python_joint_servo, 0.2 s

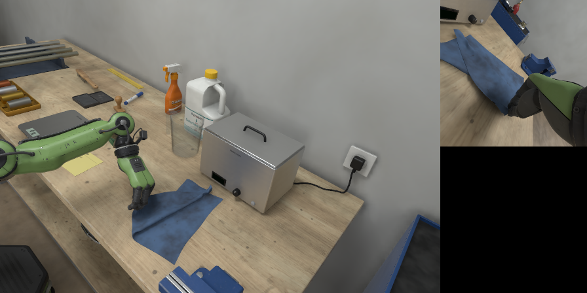R joints 18 44 77 -101 70, 419 -585 35, -23 -4 -97, -1 -100 5, 0, tips 13 40 125, 20 51 126, 4 51 126, -13 47 121. Torso joints 784. Camera 70 -1100 663, 66 49 -56, 65 -75 11
arm.servo_j([0.316, 0.771, 1.337, -1.765, 1.218])
arm.gripper.move(0.000)
arm.move_thumb(0.013, 0.040, 0.125)
arm.move_index(0.020, 0.051, 0.126)
arm.move_middle(0.004, 0.051, 0.126)
arm.move_ring(-0.013, 0.047, 0.121)
torso.move(0.784)

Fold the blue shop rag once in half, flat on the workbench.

arm.servo_j([0.358, 0.829, 1.297, -1.797, 1.245])
arm.move_thumb(0.016, 0.053, 0.121)
arm.move_index(0.020, 0.043, 0.123)
arm.move_middle(0.004, 0.047, 0.124)
